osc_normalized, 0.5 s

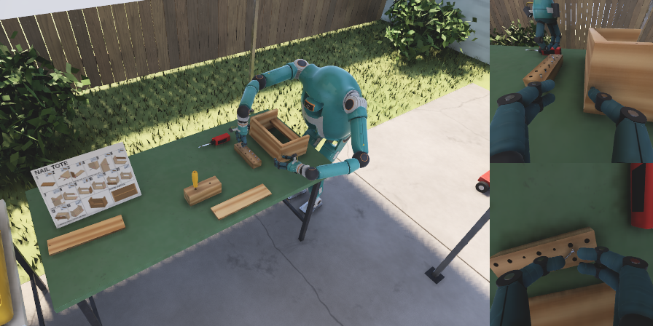R 632 -70 70, 0 -1 -100, -24 -97 1, 16, tips 0 -17 129, 12 16 130, -12 16 130. L 521 169 74, 11 -96 -25, -99 -10 -4, 50, tips 0 34 145, 12 -33 146, -12 -33 146. Base. Camera 1548 1187 1359, -44 -58 -68, -82 56 5

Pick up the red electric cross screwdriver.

[-0.003, 0.004, -0.142, 0.003, 0.001, 0.026, 0.75, 0.000, 0.000, 0.000, 0.000, 0.000, 0.000, 0.000, 0.000, 0.000, 0.000, 0.000, 0.000, 0.000, 0.000, 0.000, 0.20, 0.000, 0.000, 0.000, 0.000, 0.000, 0.000, 0.000, 0.000, 0.000, 0.000, 0.000, 0.000]
